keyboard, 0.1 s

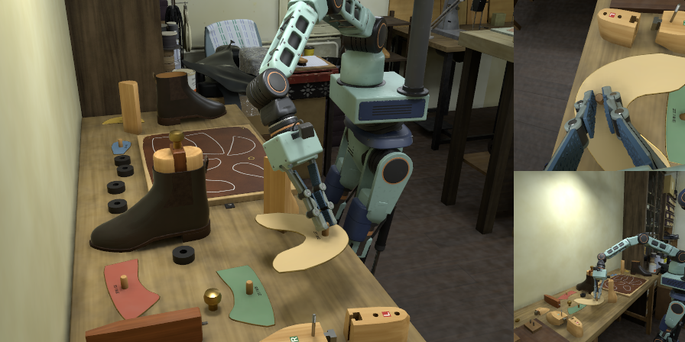R 129 525 902, 39 81 -45, -75 0 -66, 13. Base. Camera 658, 0 42 91, 100 0 0

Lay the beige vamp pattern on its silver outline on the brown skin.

> a7 r25 w9 e3 x13
